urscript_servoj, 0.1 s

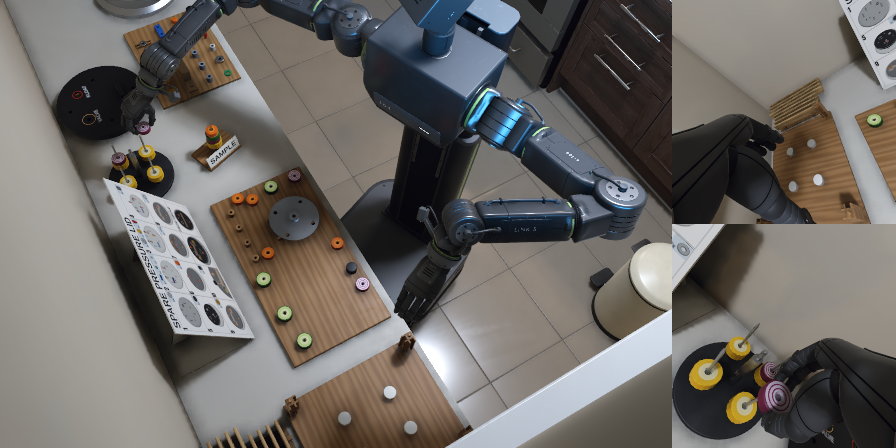R joints 76 88 -86 90 71 -47 32, 495 -554 160, 0 1 -100, 94 -35 -1, 28, tips 13 19 104, 20 60 105, 5 60 105, -8 36 47, -18 35 43. L joints 138 70 -125 123 79 -67 54, 483 277 316, 0 0 -100, -100 0 0, 81, tips 13 10 103, 18 -89 104, 3 -90 105, -11 -90 102, -24 -88 86. Torso joints 737. Base. Camera 969 443 1515, -37 -28 -88, -63 77 2
servoj([1.3226, 1.5342, -1.4965, 1.5771, 1.2406, -0.8185, 0.5531]) # right
rq_move(165) # right
set_thumb([0.013, 0.019, 0.104]) # right
set_index([0.020, 0.060, 0.105]) # right
set_middle([0.005, 0.060, 0.105]) # right
set_ring([-0.008, 0.036, 0.047]) # right
set_little([-0.018, 0.035, 0.043]) # right
servoj([2.4075, 1.2148, -2.1904, 2.1433, 1.3785, -1.1675, 0.9472]) # left
rq_move(0) # left
set_thumb([0.013, 0.010, 0.103]) # left
set_index([0.018, -0.089, 0.104]) # left
set_middle([0.003, -0.090, 0.105]) # left
set_ring([-0.011, -0.090, 0.102]) # left
set_little([-0.024, -0.088, 0.086]) # left
set_torso([0.737])
set_base([0.000, 0.000, 0.0000])

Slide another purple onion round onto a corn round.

servoj([1.3246, 1.4825, -1.4854, 1.4990, 1.2513, -0.8189, 0.5235]) # right
rq_move(212) # right
set_thumb([0.014, 0.030, 0.102]) # right
set_index([0.020, 0.054, 0.104]) # right
set_middle([0.005, 0.055, 0.103]) # right
set_ring([-0.009, 0.035, 0.047]) # right
servoj([2.4090, 1.2165, -2.1900, 2.1453, 1.3791, -1.1690, 0.9471]) # left
set_base([0.000, 0.000, 0.0002])
